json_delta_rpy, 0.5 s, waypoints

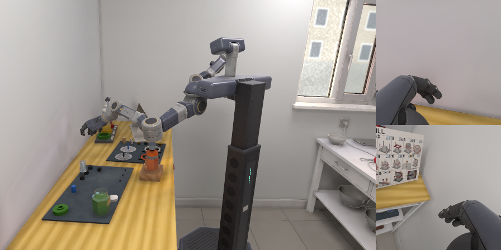R 411 -262 404, 0 0 -100, 100 0 0, 96, tips 15 -12 123, 21 106 124, 4 106 125, -13 107 122, -28 104 102. L 511 585 191, 57 -12 -81, -21 -98 0, 75, tips 15 -2 124, 24 -91 125, 6 -91 125, -10 -41 66, -21 -39 60. Base. Camera -943 1275 739, 68 -67 -30, -69 -72 6

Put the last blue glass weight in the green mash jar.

{"right": {"position": {"x": 6.4, "y": -4.7, "z": -3.0}, "rotation": {"roll": 0.3, "pitch": 0.2, "yaw": 0.0}, "thumb": {"thumb_x": -0.1, "thumb_y": 0.0, "thumb_z": 0.0}}, "left": {"position": {"x": 5.3, "y": -4.1, "z": -0.3}, "rotation": {"roll": 0.3, "pitch": 0.4, "yaw": 0.1}, "thumb": {"thumb_x": 0.4, "thumb_y": 0.4, "thumb_z": 0.1}, "index": {"index_x": -0.6, "index_y": 0.2, "index_z": 0.0}, "middle": {"middle_x": 0.1, "middle_y": -0.2, "middle_z": 0.0}, "ring": {"ring_x": 0.0, "ring_y": 0.0, "ring_z": -0.5}, "little": {"little_x": 0.3, "little_y": 0.0, "little_z": 0.2}}, "base": {"forward": -43.6, "left": 43.4, "turn_left": 6.4}}
